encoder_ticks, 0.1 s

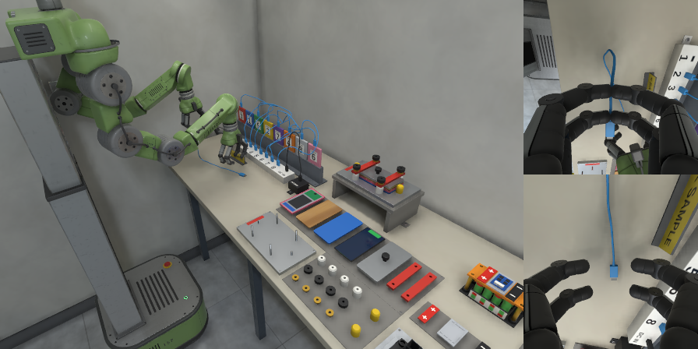R joints -14 -2 44 68 124 142 117, 502 -97 870, 0 -1 -100, 93 36 0, 45, tips 18 -31 131, 18 30 131, -18 31 131, -18 -31 131. L joints -20 -35 87 69 116 152 -40, 426 73 981, 10 -4 -99, 99 6 10, 0, tips 18 6 130, 18 -5 131, -18 -7 132, -18 7 132. Torso joints 735. Base. Camera -39 -1176 1557, 45 71 -54, 83 -56 -5
1894,2028,2543,2825,3457,3668,3377,45,18,-31,131,18,30,131,-18,31,131,-18,-31,131,1822,1649,3036,2833,3373,3779,1589,0,18,6,130,18,-5,131,-18,-7,132,-18,7,132,735,0,0,2048

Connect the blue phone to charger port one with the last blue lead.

1882,2042,2490,2838,3503,3611,3421,45,18,-31,131,18,31,131,-18,31,131,-18,-31,131,1821,1646,3039,2833,3371,3781,1588,0,18,-2,125,18,8,122,-18,8,122,-18,-7,122,735,0,0,2048
